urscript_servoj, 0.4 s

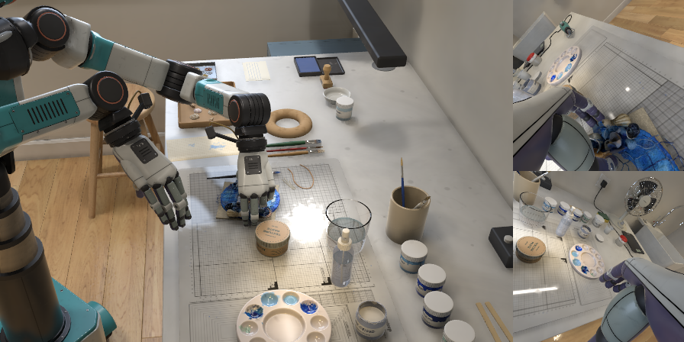R joints 110 16 -97 103 -116 83 -90, 550 65 183, 0 0 -100, 100 0 0, 93, tips 15 -10 122, 21 103 119, 4 105 123, -13 105 119, -28 101 98. L joints 42 50 -26 95 70 -76 -25, 564 293 24, -4 8 -100, -69 72 9, 50, tips 14 -14 122, 24 -79 123, 7 -80 123, -8 -29 64, -17 -31 57. Torso joints 286. Camera 1209 -487 885, -50 63 -60, 78 62 0
servoj([1.9263, 0.2835, -1.6853, 1.8032, -2.0273, 1.4495, -1.5693]) # right
rq_move(0) # right
set_thumb([0.015, -0.010, 0.122]) # right
set_index([0.021, 0.103, 0.119]) # right
set_middle([0.004, 0.105, 0.123]) # right
set_ring([-0.013, 0.105, 0.119]) # right
set_little([-0.028, 0.101, 0.098]) # right
servoj([0.7279, 0.8720, -0.4500, 1.6589, 1.2226, -1.3284, -0.4450]) # left
rq_move(119) # left
set_thumb([0.014, -0.014, 0.122]) # left
set_index([0.024, -0.079, 0.123]) # left
set_middle([0.007, -0.080, 0.123]) # left
set_ring([-0.008, -0.029, 0.064]) # left
set_little([-0.017, -0.031, 0.057]) # left
set_torso([0.286])

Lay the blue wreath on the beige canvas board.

servoj([1.9265, 0.2843, -1.6851, 1.8029, -2.0270, 1.4488, -1.5709]) # right
servoj([0.7307, 0.8686, -0.4525, 1.6598, 1.2168, -1.3295, -0.4364]) # left
rq_move(156) # left
set_thumb([0.014, -0.015, 0.122]) # left
set_middle([0.007, -0.079, 0.123]) # left
set_little([-0.016, -0.031, 0.058]) # left
